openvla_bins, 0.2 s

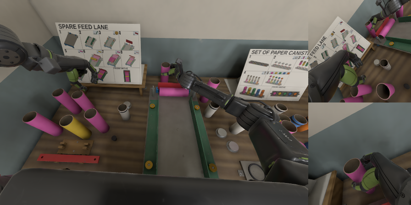R 73 -204 728, -73 -9 67, 53 -69 48, 51, tips 15 11 124, 24 77 125, 6 78 125, -10 40 66, -21 39 59. L -250 -71 437, -1 58 81, -46 72 -52, 30, tips 15 -24 124, 23 -69 125, 6 -69 125, -10 -40 66, -21 -39 60. Base. Head 3 55. Camera 608, 0 -57 -82

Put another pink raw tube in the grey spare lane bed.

128 128 128 128 128 128 89 129 139 126 127 123 127 128 124 127 128 128 126 128 128 126 128 128 128 128 128 128 79 128 128 128 128 128 128 128 128 128 128 128 128 128 128 128 128 128 128 128 128
